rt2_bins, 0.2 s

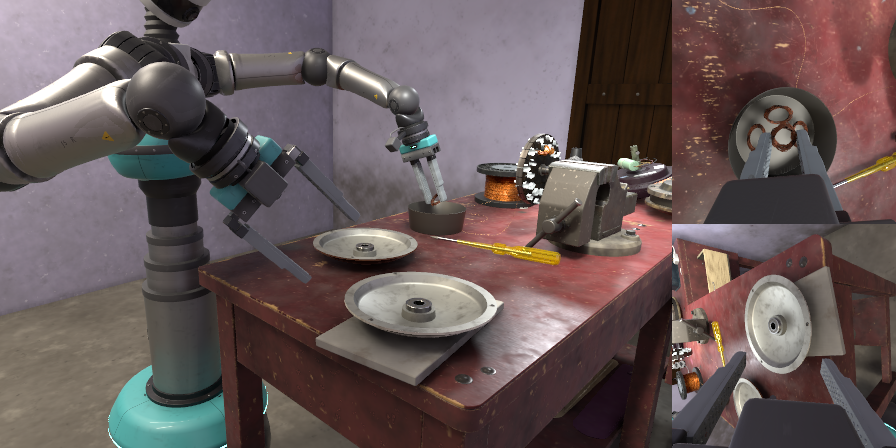R 352 -473 141, 61 36 -70, -61 -35 -71, 80. L 577 98 71, 34 -5 -94, 73 -62 30, 26. Camera 382 -1015 313, -3 96 -27, 100 3 0

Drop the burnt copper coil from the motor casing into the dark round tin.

0 128 128 128 128 128 128 0 128 128 118 128 128 128 188
